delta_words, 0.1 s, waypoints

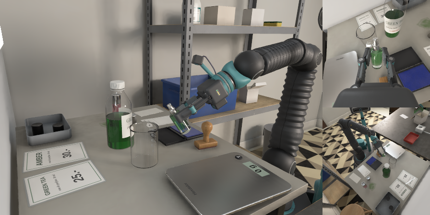R 48 211 597, -81 53 -25, -20 14 97, 30. Camera 317, 0 30 95, 100 -1 0

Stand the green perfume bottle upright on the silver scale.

R right 14 up 2 near 32 tipleft 5 close 30
